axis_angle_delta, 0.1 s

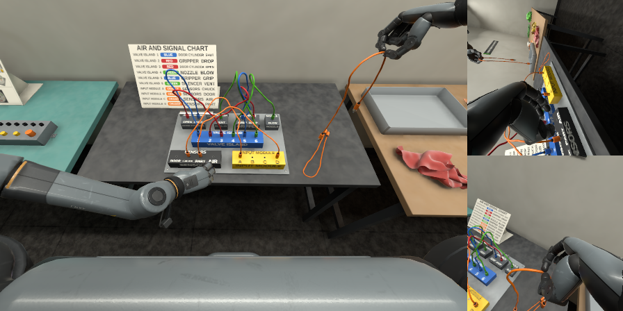R 606 -392 452, -3 34 -94, 100 10 1, 0, tips 18 35 108, 24 50 109, 6 45 64, -14 42 56. L 411 117 138, 67 12 -73, -23 97 -6, 24, tips 17 -26 123, 25 -67 125, 6 -68 124, -14 -68 121. Base. Head 0 57. Camera 120 0 714, 54 0 -84, 0 -100 0

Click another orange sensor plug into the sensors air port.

right position: 0.0 0.0 0.0; gripper: 0.0; thumb: 0.1 0.8 -0.3; index: 0.0 -0.6 -0.4; middle: 0.0 0.0 0.0; ring: 0.0 0.0 0.0
left position: 0.0 0.0 0.0; gripper: 2.4; thumb: 0.0 -0.1 0.0; index: 0.0 0.0 0.0; middle: 0.0 0.0 0.0; ring: 0.0 0.0 0.0
base: 0.0 0.0 0.0
